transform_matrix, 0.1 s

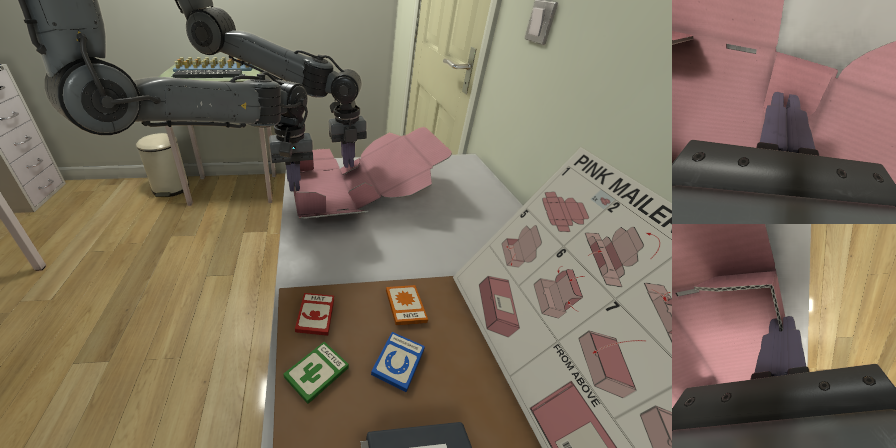R 307 -58 60, 1 -1 -100, -100 0 -1, 2. L 472 72 46, 5 0 -100, 100 1 5, 5. Base. Camera 269 -838 495, 15 80 -58, 98 -18 0
right matrix: 0.005 -1.000 0.005 0.307 -1.000 -0.005 -0.005 -0.058 0.005 -0.005 -1.000 0.060; gripper: 0.002
left matrix: -0.007 0.999 0.050 0.472 1.000 0.007 0.000 0.072 0.000 0.050 -0.999 0.046; gripper: 0.005
base: 0.000 0.000 0.000

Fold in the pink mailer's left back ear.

right matrix: 0.008 -1.000 -0.001 0.307 -1.000 -0.008 0.001 -0.057 -0.001 0.001 -1.000 0.059; gripper: 0.000
left matrix: -0.007 0.999 0.043 0.462 1.000 0.007 0.006 0.087 0.005 0.043 -0.999 0.085; gripper: 0.045
